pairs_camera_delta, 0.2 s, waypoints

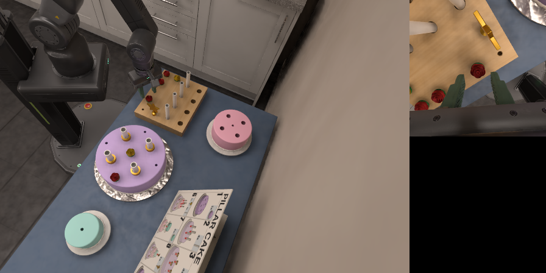R -220 -173 954, -11 47 88, -81 48 -35, 40. Base. Camera 869, 11 -47 -88

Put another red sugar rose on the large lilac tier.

position x=-1 y=+6 z=+11 rotation rx=+0.0 ry=+0.1 rz=+0.0 | base forward=+0 left=+0 turn_left=+0.0
